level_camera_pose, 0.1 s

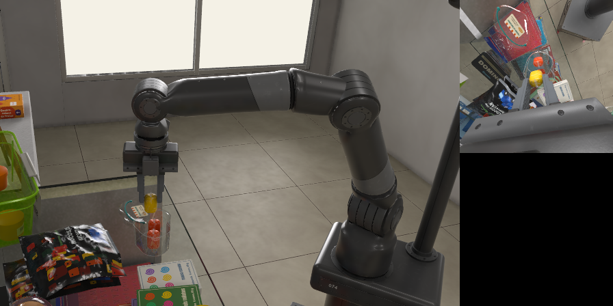R -126 601 915, -1 100 1, 99 0 12, 27. Camera 1722, 4 47 88, 100 -8 0
R468650479499600501599500512027

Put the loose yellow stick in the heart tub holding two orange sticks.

R470650477500600500599500512024
